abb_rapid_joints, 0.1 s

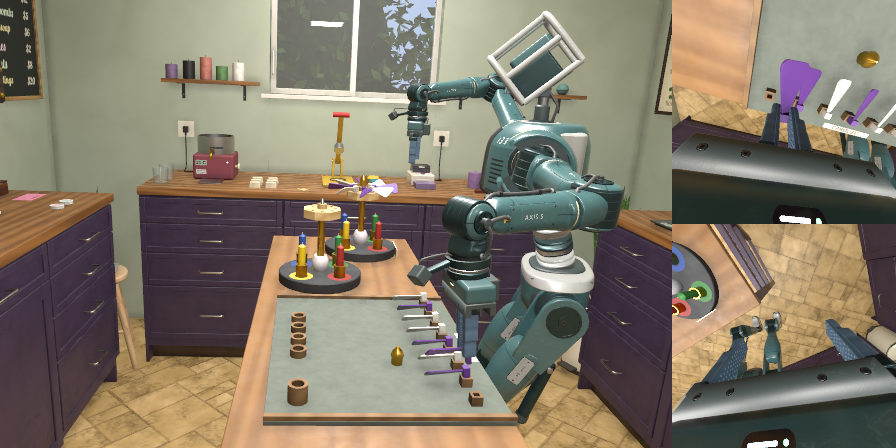R joints -22 128 34 113 -55 83 -141, 383 -291 1140, 0 0 -100, 0 -100 0, 110. L joints 100 108 -97 66 85 -95 -20, 171 739 974, -8 -2 -100, 37 -93 -1, 12. Torso joints 419. Base. Camera 189 1582 1368, 23 -94 -24, -97 -24 4
T_ROB_R: MoveAbsJ [-21.7,128.3,34.0,112.7,-54.9,82.6,-141.1], vmax, fine, tool0;
T_ROB_R: g_MoveTo 110.0;
T_ROB_L: MoveAbsJ [99.6,107.5,-97.2,65.9,84.5,-95.1,-20.1], vmax, fine, tool0;
T_ROB_L: g_MoveTo 11.6;
Set_torso [419.4];
Set_base [0.0,0.0,0.0];

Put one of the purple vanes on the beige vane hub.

T_ROB_R: MoveAbsJ [-21.8,128.2,33.9,112.7,-55.0,82.5,-141.1], vmax, fine, tool0;
T_ROB_L: MoveAbsJ [100.3,107.4,-94.7,74.4,85.1,-98.9,-4.6], vmax, fine, tool0;
T_ROB_L: g_MoveTo 0.1;
Set_base [-0.1,0.2,0.0];
